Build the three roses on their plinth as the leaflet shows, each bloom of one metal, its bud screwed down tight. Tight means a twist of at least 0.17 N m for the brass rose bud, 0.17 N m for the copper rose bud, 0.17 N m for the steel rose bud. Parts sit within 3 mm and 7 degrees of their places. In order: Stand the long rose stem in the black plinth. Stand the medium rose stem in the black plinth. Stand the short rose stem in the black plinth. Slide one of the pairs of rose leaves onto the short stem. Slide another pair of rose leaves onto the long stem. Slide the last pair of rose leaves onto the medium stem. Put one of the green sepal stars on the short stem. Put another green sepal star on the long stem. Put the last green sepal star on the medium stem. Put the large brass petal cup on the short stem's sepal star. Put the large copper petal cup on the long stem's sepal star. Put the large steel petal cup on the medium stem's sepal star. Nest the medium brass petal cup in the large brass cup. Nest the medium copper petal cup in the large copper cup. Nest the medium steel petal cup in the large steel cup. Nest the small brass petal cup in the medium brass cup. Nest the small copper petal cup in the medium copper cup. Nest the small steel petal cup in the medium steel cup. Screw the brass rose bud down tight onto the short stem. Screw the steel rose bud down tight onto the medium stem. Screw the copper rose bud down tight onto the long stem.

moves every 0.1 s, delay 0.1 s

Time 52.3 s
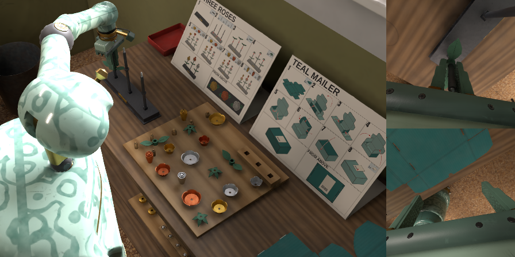C546 R574725330501600500529500404110e522683279 L427761579502600497455498411017e405684515

hold
L500500500
hold
L500500500500500500519
hold
hold
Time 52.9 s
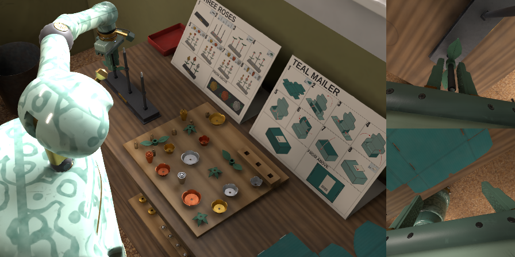C546 R574725330501600500529500404110e522683279 L427761579502600497455498411036e405684515

hold
L500492500
L500479500
L499466499
L499458499
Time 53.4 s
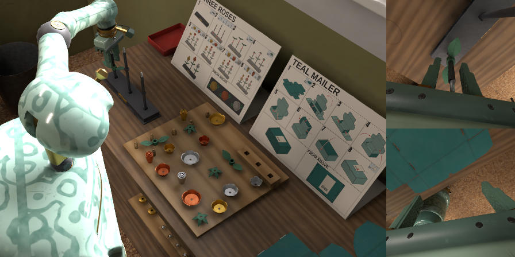C546 R574725330501600500529500404110e522683279 L427756579502600497455498411036e404683515

L499459498
L499466497500498500500
L499472487500496500500
L499475470500495500500e466483486
L501479456500494500500e460478480
